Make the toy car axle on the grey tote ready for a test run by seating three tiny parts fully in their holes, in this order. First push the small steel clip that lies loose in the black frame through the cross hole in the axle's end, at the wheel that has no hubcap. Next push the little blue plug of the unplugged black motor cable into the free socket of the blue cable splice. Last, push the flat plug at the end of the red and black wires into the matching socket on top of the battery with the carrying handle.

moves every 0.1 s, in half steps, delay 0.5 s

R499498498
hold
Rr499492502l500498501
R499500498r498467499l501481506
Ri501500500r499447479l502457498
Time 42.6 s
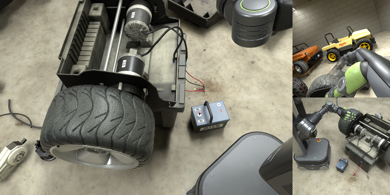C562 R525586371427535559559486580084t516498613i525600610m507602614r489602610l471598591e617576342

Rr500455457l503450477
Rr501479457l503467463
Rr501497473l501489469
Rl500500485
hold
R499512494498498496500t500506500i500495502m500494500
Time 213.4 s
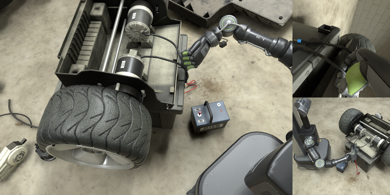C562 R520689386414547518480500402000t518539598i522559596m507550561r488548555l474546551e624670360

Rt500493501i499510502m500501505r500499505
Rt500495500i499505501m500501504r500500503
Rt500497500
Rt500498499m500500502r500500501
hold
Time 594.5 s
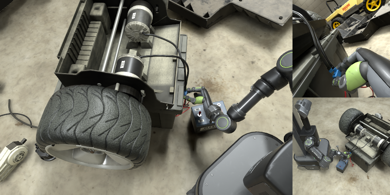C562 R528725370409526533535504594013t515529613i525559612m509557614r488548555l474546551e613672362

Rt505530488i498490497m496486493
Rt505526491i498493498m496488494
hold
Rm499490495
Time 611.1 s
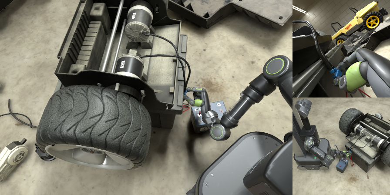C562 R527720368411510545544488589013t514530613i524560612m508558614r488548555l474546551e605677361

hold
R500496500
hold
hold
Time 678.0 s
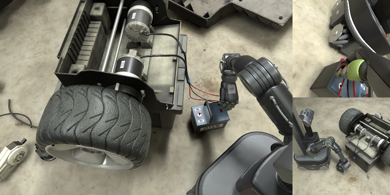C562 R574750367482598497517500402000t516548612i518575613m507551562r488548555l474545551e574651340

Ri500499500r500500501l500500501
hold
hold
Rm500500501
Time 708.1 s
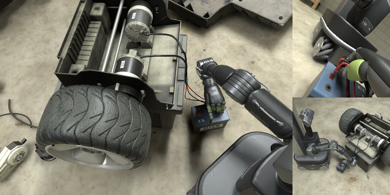C562 R565750360517592466514463408000t517554610i519567613m506550562r488548556l463612579e566670343

hold
R498500501
R496500502
hold
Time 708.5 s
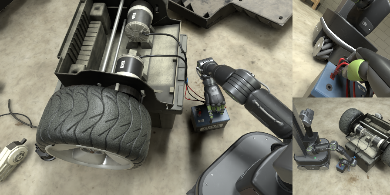C562 R566750360517592466514463408000t517554610i519567613m506550562r488548556l463612579e566670343

hold
hold
R501500497
hold
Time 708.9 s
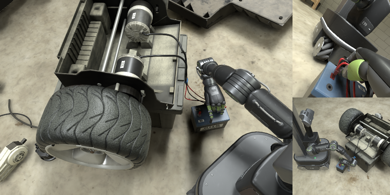C562 R565750360517592466514463408000t517554610i519567613m506550562r488548556l463612579e566670343

R501500497
hold
hold
hold
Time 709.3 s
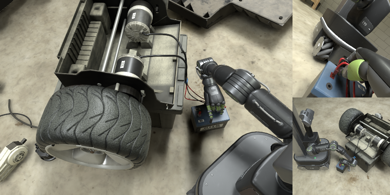C562 R565751360517592466514463408000t517554610i519567613m506550562r488548556l463612579e566670343

Rt496486503
hold
Rt497487503
hold
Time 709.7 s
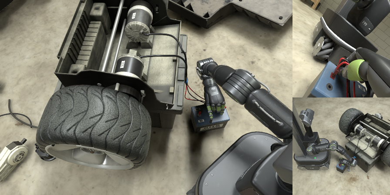C562 R565751360517592466514463408000t517554610i519567613m506550562r488548556l463612579e566670343

Rt499492501
Rt498489501
Rt497486501
Rt497485502
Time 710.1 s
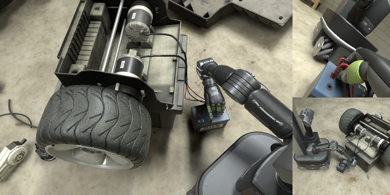C562 R565751360517592466514463408000t514543612i519565613m506550563r488548556l463612579e566670343

Rt497486503
R500502500t498492503
Rt500499502
Rt500502501
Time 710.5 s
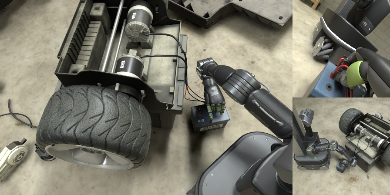C562 R565750360517592466514463408002t514539612i519565613m506550563r488548556l463612579e566670343

Rt500502501
Rt500500501
Rt500499501
Rt499497501
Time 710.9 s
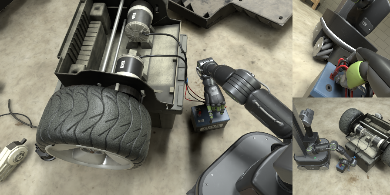C562 R565750360517592466514463408002t513539613i519565613m506550563r488548556l463612579e566670343

Rt499495500
Rt499493499
R501504497502500499500t499490498
R501502497507500501500t499489497
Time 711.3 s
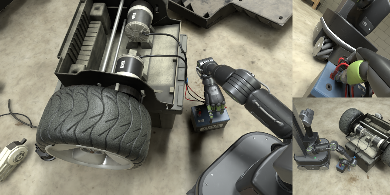C562 R565750360517593466514464408000t514541614i519565613m506550563r488548556l463612579e566670343

R501502497514500502500
R499500498517500503500t498492502e497470486
R500500500517500503500t498495503
R500500500511500504500
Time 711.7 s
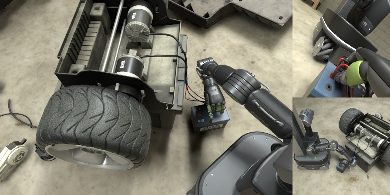C562 R565750360517593466514464408002t514539612i519565613m506550563r488548556l463612579e566670343

Rt499496502
hold
R500500500
hold
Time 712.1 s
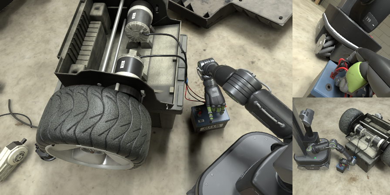C562 R565750360516596476514474405007t513534611i519565613m506550563r488548556l463612579e565664340

hold
hold
hold
R500500500507500501500
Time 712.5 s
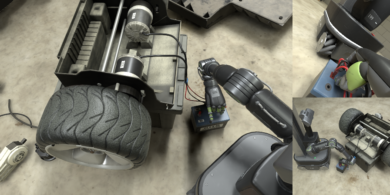C562 R565750360515596478515476404007t513534612i519565613m506550563r488548556l463612579e565663340

R500500500514500502500
R499500498517500503500
R501498497517500503500
R502498499514500502500
R500498500510500502500t499497501
R500498500505500502500
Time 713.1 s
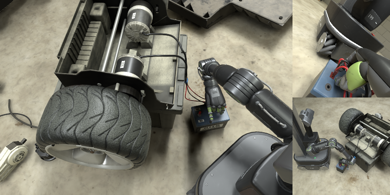C562 R565750360514597481515479403007t513534612i519565613m506550563r488548556l463612579e564662338

hold
hold
hold
Rt512498501i504504501
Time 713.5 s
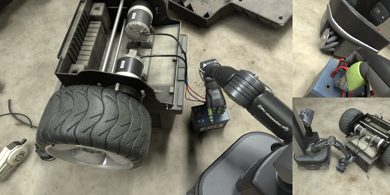C562 R565750360513599491515489402010t512531613i519565613m506550563r488548556l463612579e563658334

hold
Ri505503501
Rt504500500
Ri502500500
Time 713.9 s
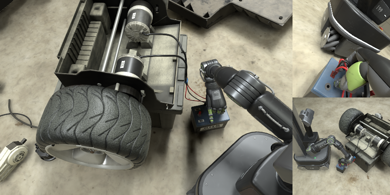C562 R565750360512599493515491402012t512529613i519565613m506550563r488548556l463612579e563657334

hold
hold
hold
hold
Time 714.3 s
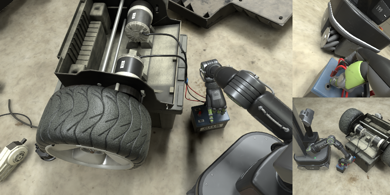C562 R565750360512599493515491402016t523527614i524568614m506550563r488548556l463612579e563658334

hold
R500498500503504501500
R503496501504508500500
R503496501505510502500
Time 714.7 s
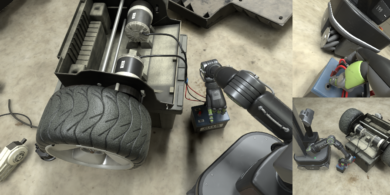C562 R565750360512599493515491402016t524527614i525568613m506550563r488548556l463612579e563658334

R502496499505510502500
hold
R500498500502502499500
hold
hold
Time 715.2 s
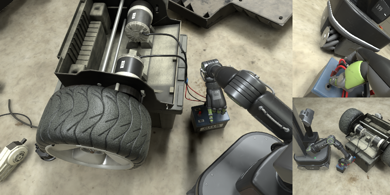C562 R566750361512599494512493401016t524527614i525568613m506550563r488548556l463612579e564656333

R503498501502504499500
R503496501503508501500
R503494501503510501500
R503496501503510501500
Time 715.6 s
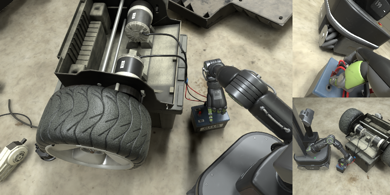C562 R566750361511599496508495400016t524527614i525568613m506550563r488548556l463612579e564656333

R503498501503506501500
hold
hold
hold
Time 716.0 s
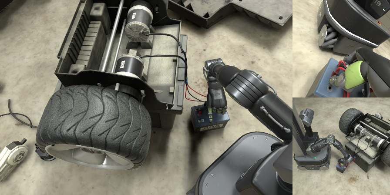C562 R566750361511599497505496400016t524527614i525568613m506550563r488548556l463612579e564655333

R503498501
hold
hold
hold
hold
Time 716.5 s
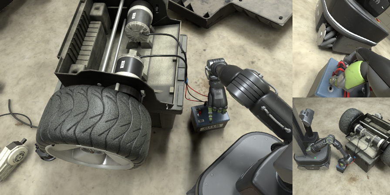C562 R566749361510599497501497400016t524527614i525568613m506550563r488548556l463612579e565654333

Rt502508500i500498500
Rt502512500
Rt502512500
hold
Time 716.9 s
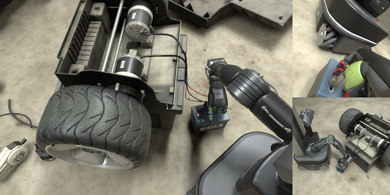C562 R567749361510599497501497400016t524527614i525568613m506550563r488548556l463612579e565654333

Rt501508498i500499500
Rt501513496i500498500
Rt502518493i500496500
Rt502522490i500494499
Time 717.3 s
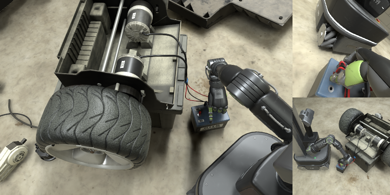C562 R567749361510599497501497400008t525535615i525567613m506550563r488548556l463612579e565654333

Rt502523488i499491498
Rt502524488i498487498
Rt502524488
hold
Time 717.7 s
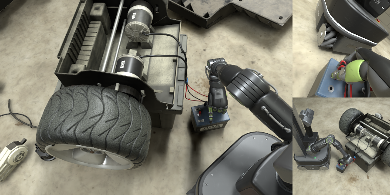C562 R567749361510599497501497400003t526541614i525569614m506550563r488548556l463612579e565654333

hold
hold
R502490499
R504482500
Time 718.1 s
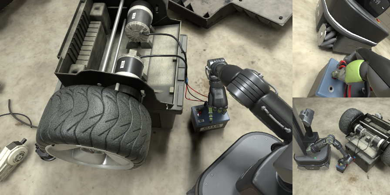C562 R567749361510599497501497400000t526543613i525570614m506550563r488548556l463612579e565654333

R503484501
hold
hold
hold
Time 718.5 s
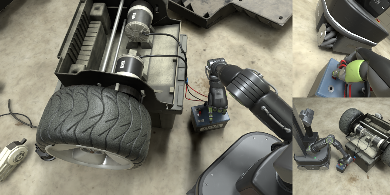C562 R567749361510599497501497400000t526544613i524571614m506550563r488548556l463612579e565654333

hold
R505498502502496499500
R509498504503490501500
R514498506503484501500
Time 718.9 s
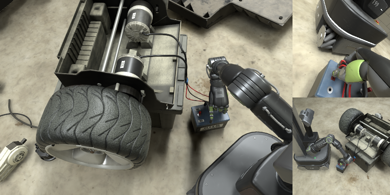C562 R567747361510599497501497400000t526544613i524571614m506550563r488548556l463612579e565653332

R518498509503480501500
R521498510503480501500
R520500508504482503500
R517506507501486502500
R512512505501492502500
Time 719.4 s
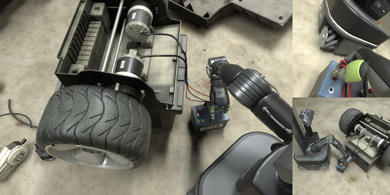C562 R569747362510599499507498400000t526544613i524571614m506550563r488548556l463612579e565653332

R507514505
R504512503
R501506502
hold
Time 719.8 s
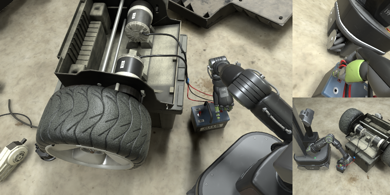C562 R573747364509600502519500402000t526544613i524571614m506550563r488548556l463612579e565653331

hold
hold
hold
R497500499
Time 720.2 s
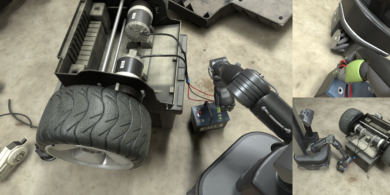C562 R574750365508600502521500402000t526544613i524571614m506550563r488548556l463612579e565654333

R495500498499498503500
R495500498
hold
hold
R499498498
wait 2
